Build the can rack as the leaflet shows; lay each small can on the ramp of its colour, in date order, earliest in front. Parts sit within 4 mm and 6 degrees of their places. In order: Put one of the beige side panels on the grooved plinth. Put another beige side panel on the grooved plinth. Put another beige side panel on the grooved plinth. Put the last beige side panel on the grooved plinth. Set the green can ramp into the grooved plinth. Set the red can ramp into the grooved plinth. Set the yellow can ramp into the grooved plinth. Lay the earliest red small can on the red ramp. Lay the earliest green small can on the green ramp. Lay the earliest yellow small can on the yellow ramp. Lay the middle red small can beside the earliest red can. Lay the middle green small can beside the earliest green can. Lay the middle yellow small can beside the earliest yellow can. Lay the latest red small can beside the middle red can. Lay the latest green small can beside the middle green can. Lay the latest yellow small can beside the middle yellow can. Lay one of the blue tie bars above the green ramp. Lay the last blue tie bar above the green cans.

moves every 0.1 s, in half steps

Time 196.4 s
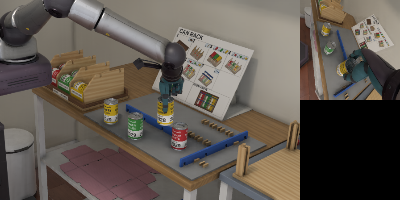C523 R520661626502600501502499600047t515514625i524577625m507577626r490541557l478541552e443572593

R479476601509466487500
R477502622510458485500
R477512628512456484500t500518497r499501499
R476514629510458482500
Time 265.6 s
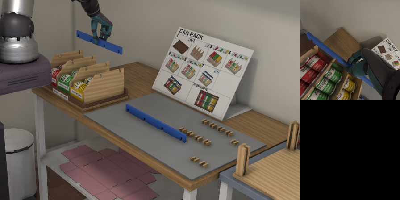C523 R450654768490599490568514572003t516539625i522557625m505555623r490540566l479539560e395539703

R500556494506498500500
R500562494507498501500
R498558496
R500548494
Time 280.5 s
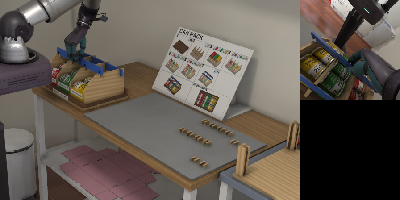C523 R431670751508600503438507422002t516540625i521559625m504555623r490540566l479539560e458574699

R500520497
R500522497
R500522497
R500522497
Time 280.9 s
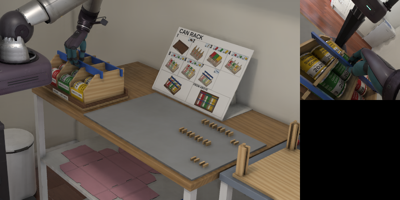C523 R431674751508600503438507422002t516539625i521558625m504555623r490540566l479539560e459576700

R500520497
R500518497
hold
hold
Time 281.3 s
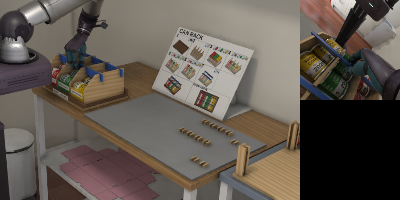C523 R431677751508600503438507422002t516539625i521558625m504555622r490540566l479539560e459578701

hold
Rt499502499i500496499m500497499
R500500497t500499500i500499500m500499500
R500498497t500498500i500502500m500502500
R500494497t500497500i500505500m500505500
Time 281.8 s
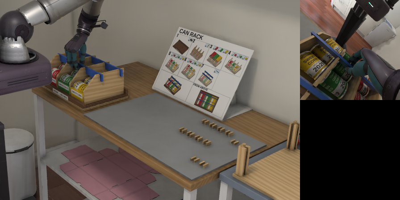C523 R431677751508600503438507422006t516536625i521560625m504556623r490540566l479539560e459578701

R500478497t500487499i500512500m500513501
R497460495t499476499i501523500m500525502
R491440489t499475499i501522500m501525502e498468477
R482424482t499484499i502513500m502514501
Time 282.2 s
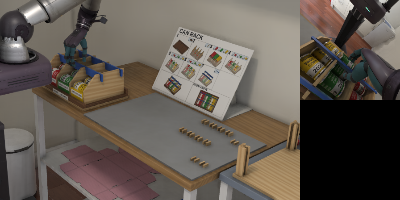C523 R430670750508600503438507422054t515513625i522583625m504582625r490540566l479539560e459575699

R466410468m502505501
R456402459t500498500
R448404453
R451410453
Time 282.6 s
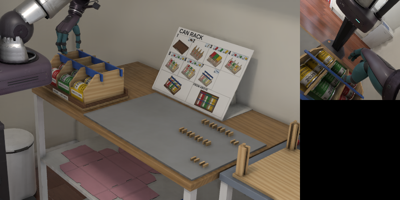C523 R423654744509600503438508422060t515509624i523584625m506584626r490540566l479539560e456564692

R460428460
R471446470
R483470483
hold
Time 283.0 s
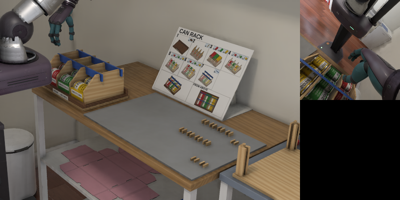C523 R418645740509600503438508422060t515509624i523584625m506584626r490540566l479539560e453556686

R498496496
hold
hold
hold
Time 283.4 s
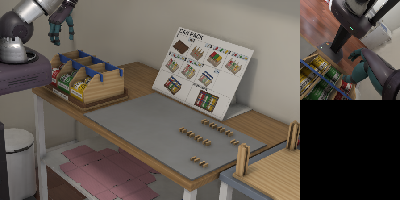C523 R418645740508600503438507422060t515509624i523584625m506584626r490540566l479539560e453556686

hold
hold
hold
hold
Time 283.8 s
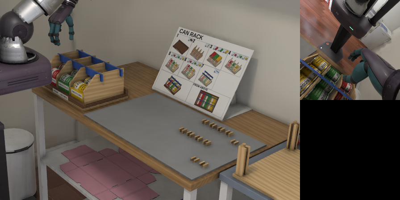C523 R418645740508600503438507422060t515509624i523584625m506584626r490540566l479539560e453556686

done
